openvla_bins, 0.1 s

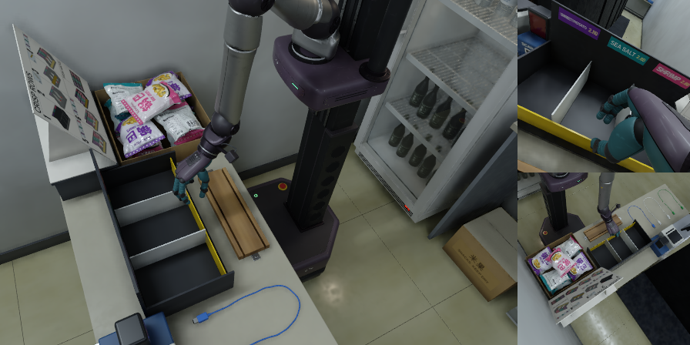R -184 68 1127, -1 78 62, -89 27 -36, 30, tips 15 23 125, 24 68 126, 7 69 126, -10 40 62, -22 40 55. Base. Camera 1896, 8 -63 -77

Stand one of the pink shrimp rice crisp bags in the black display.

128 127 127 128 128 128 133 128 128 128 128 128 128 128 128 128 128 128 128 128 128 128 128 128 128
